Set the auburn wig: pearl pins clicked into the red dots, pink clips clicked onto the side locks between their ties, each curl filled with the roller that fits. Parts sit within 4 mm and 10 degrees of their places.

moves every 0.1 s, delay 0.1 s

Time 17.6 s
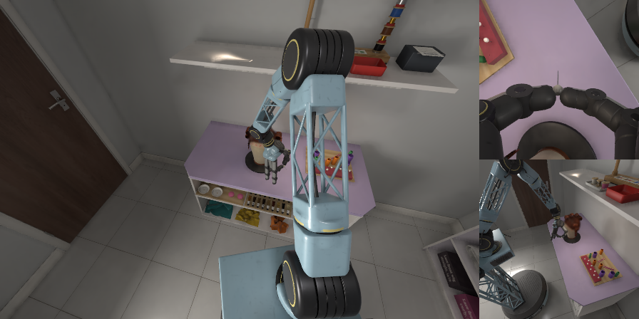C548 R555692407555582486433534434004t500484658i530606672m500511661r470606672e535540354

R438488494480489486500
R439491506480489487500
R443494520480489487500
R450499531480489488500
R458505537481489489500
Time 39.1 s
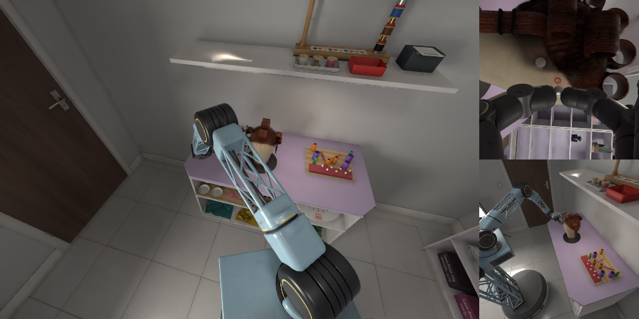C548 R507687447596507526507400499003t500485658i530602674m500512661r470594676e479592368

hold
R501500500
R503500500
R505500501
R506500502
R507501502
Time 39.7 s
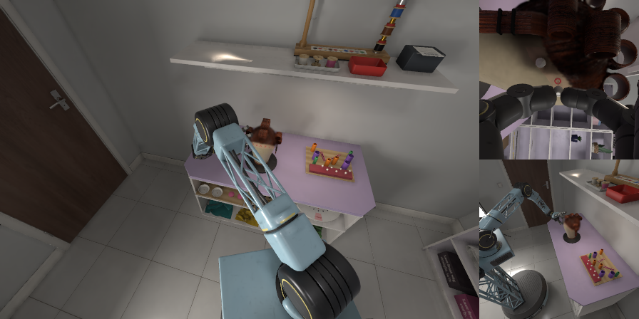C548 R508687447596507526507400499004t500485658i530602674m500512661r470594676e479592368

R507501501
R507500501
R508500502
R510500503
R511500503
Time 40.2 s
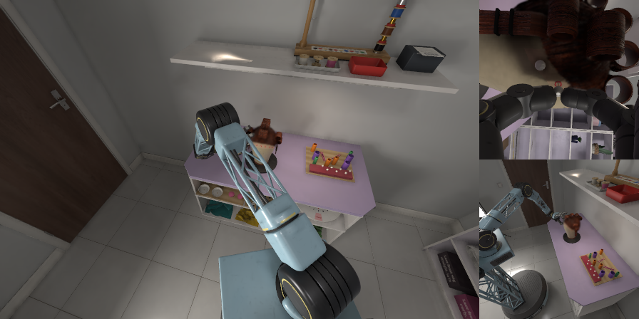C548 R510688448596507526507400499004t500485658i530602674m500512660r470594676e480591369

R511500502
R510500502
R510500503
hold
hold
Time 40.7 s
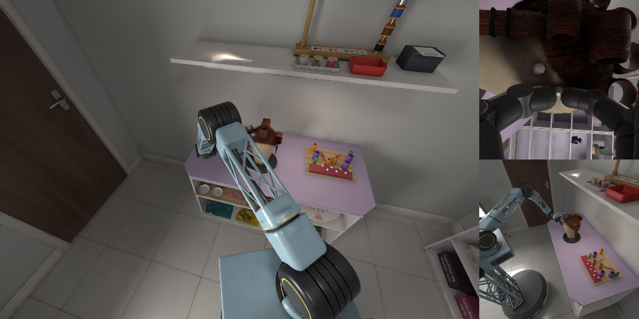C548 R513688448596507526507400499004t500485657i530602674m500512660r470594676e482591369

Rt500505498i500506497m500492497
R506499501t500502499i500502499m500497499
R499496494t500499500i500499500m500500501
R493492485i500497502m500501500
R498485472500499499500m500502500
R509480463499497499500t500499500i500501500m500504500r500504498
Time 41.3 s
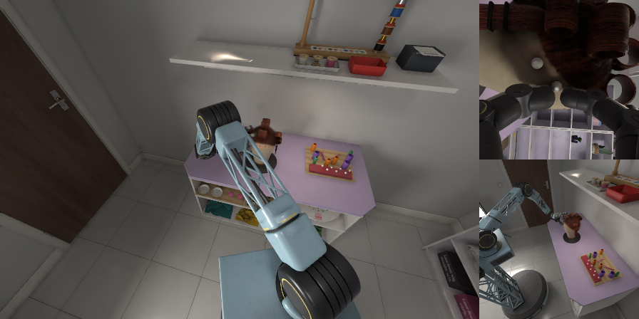C548 R511687445596507526507400499005t500483658i530602674m500512660r470594676e481589368

R523479461497493497500t500497500i500511492m500505500r500515492
R530480463495489495500i500517488r500517491
R536482465493487493500i500515490r500521487
R542482468493486491500i500511492r500517488
R549485473492485491500i500510492r500513490
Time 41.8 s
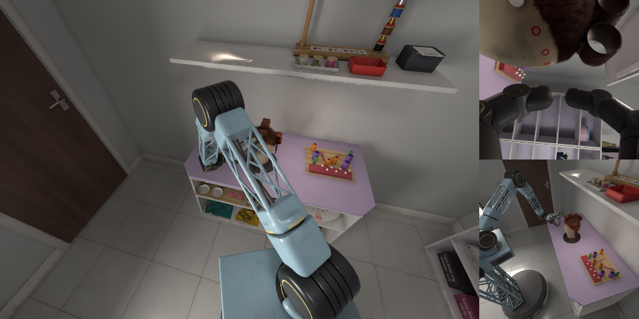C548 R524676426591502542499400507012t500481658i530614666m500517660r470611667e483568358

R556489480491485490500
R561496492490485489500i500506495
R561505506489484489500i500504496
R559512515488484489500r500501499
R558516521487485488500
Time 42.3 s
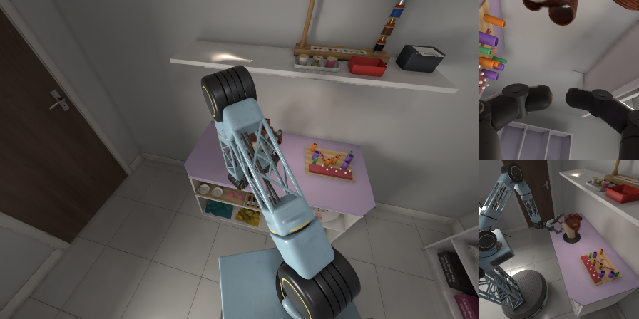C548 R553672419574496567476405521013t500481657i530623658m500517660r470624658e491561358

R556519523486485488500i500501499
R556522523485484488500
R555522520484484489500
R555521517483484489500
R554520513482485489500
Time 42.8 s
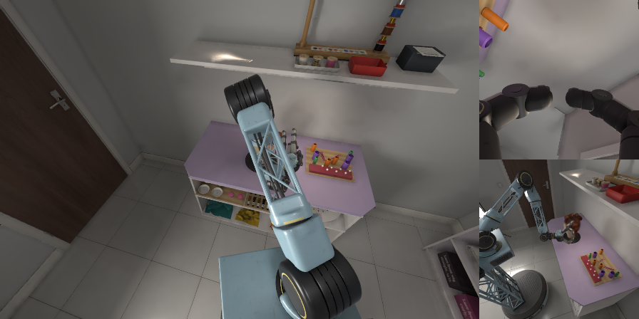C548 R584683430552503585448421534013t500481657i530625657m500517660r470624657e505573372

R554519508482485489500
R553517504481485490500
R552516500481486490500
R551514497480486491500
R549514495480486491500
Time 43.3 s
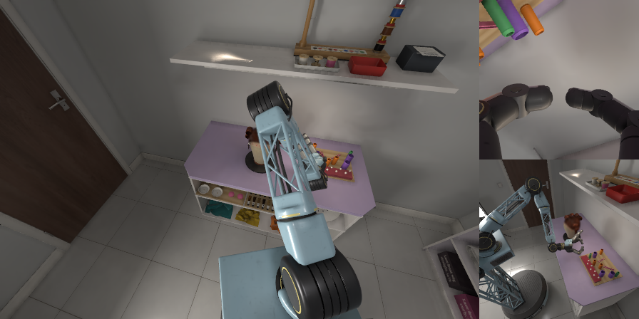C548 R612693434531525592425448540013t500481657i530625657m500517660r470624657e523583381

R547514492480486492500
R545514491479487492500
R545513490479487492500
R544514489479487493500e525517506
R543515489479487493500
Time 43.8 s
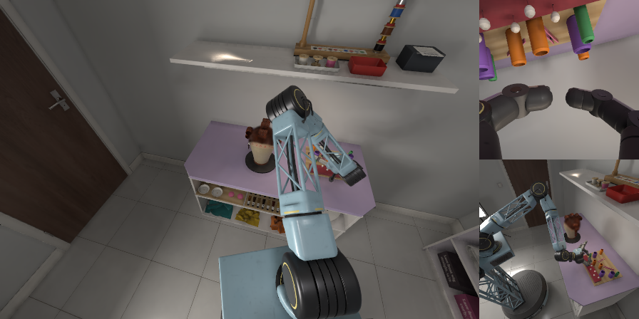C548 R638701429514555582409476532013t500481657i530625657m500517660r470624657e541588385

R540516489479487493500
R537516489480487494500
R532517490482489495500
R524516493486491496500
R515516495489493497500
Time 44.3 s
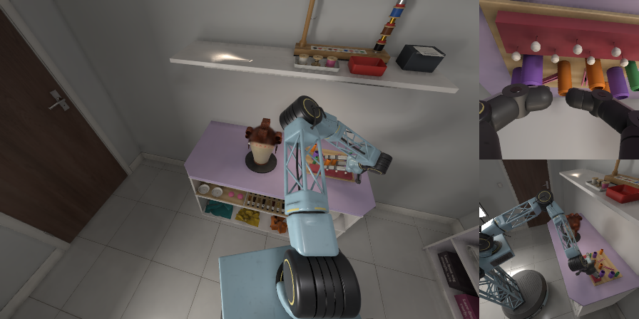C548 R658711423505581559401496514013t500481657i530625657m500517660r470624657e554600388

R508513497493496498500
R503506499
R500501499
hold
hold
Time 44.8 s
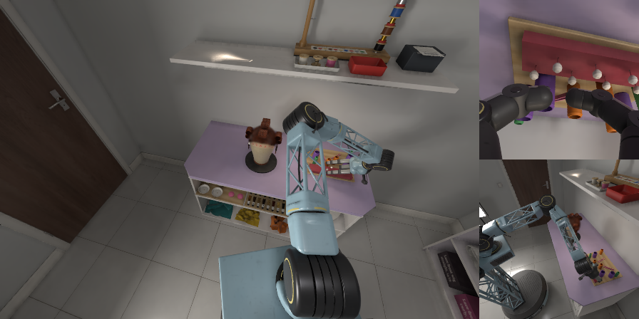C548 R663716421503586550400500507013t500481657i530625657m500517660r470624657e557605389

hold
R500510501e500510502
R501519501
R501521501
R501514500
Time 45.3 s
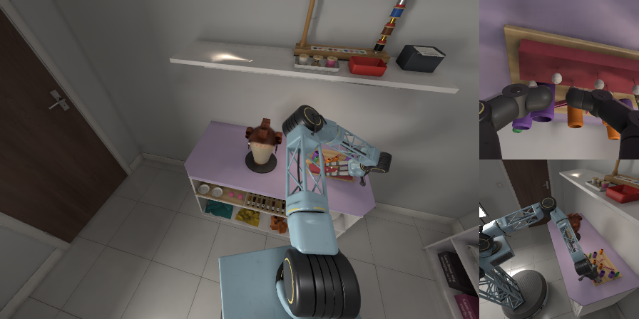C548 R663721421503586550400500507013t500481657i530625657m500517660r470624657e557609389

R500507500
hold
R500500500499500500500
hold
hold
